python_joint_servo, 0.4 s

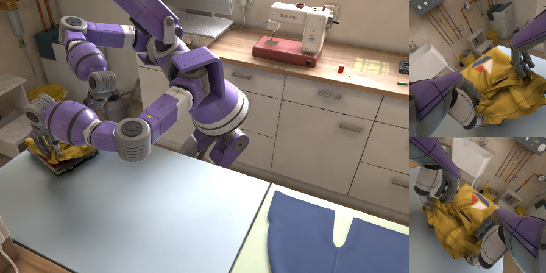R joints 135 7 -103 113 -94 98 -22, 413 39 99, -3 19 -98, 61 -78 -17, 39, tips 15 20 124, 21 73 126, 4 74 125, -13 73 122. L joints 111 39 -77 90 94 -73 -14, 542 90 100, -13 13 -98, -41 89 17, 28, tips 15 -29 124, 21 -74 125, 4 -69 125, -12 -67 121. Torso joints 396. Base. Camera 480 1115 850, -34 -71 -61, -90 44 0
right.servo_j([2.360, 0.127, -1.791, 1.971, -1.647, 1.702, -0.390])
right.gripper.move(0.039)
right.move_thumb(0.015, 0.020, 0.124)
right.move_index(0.021, 0.073, 0.126)
right.move_middle(0.004, 0.074, 0.125)
right.move_ring(-0.013, 0.073, 0.122)
left.servo_j([1.943, 0.675, -1.337, 1.571, 1.640, -1.275, -0.251])
left.gripper.move(0.028)
left.move_thumb(0.015, -0.029, 0.124)
left.move_index(0.021, -0.074, 0.125)
left.move_middle(0.004, -0.069, 0.125)
left.move_ring(-0.012, -0.067, 0.121)
torso.move(0.396)
base.move(0.000, 0.000, 0.000)

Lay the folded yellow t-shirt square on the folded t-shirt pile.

right.servo_j([2.355, 0.094, -1.795, 1.954, -1.657, 1.705, -0.381])
right.move_thumb(0.015, 0.019, 0.124)
right.move_index(0.021, 0.074, 0.125)
right.move_ring(-0.013, 0.074, 0.122)
left.servo_j([1.926, 0.725, -1.321, 1.609, 1.660, -1.273, -0.270])
left.move_thumb(0.015, -0.028, 0.125)
left.move_index(0.021, -0.073, 0.125)
left.move_middle(0.004, -0.070, 0.125)
